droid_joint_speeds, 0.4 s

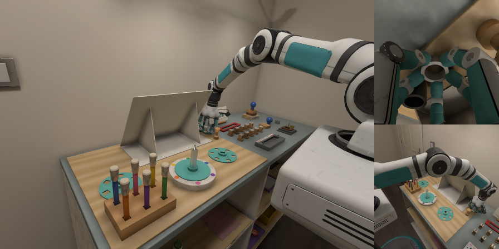R joints 29 70 54 7 58 -111, 685 -311 26, 3 10 -99, 20 98 10, 29, tips 0 -25 145, 21 -7 146, 12 16 145, -13 18 145, -23 -8 146. Torso joints 779. Base. Camera 111 480 420, 64 -69 -35, -71 -70 8

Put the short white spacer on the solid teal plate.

[0.06, -0.11, 0.00, -0.01, 0.12, -0.05, 0.91, 0.000, 0.000, 0.000, 0.000, 0.000, 0.000, 0.000, 0.000, 0.000, 0.000, 0.000, 0.000, 0.000, 0.000, 0.000, 0.000, 0.000, 0.000, 0.000]
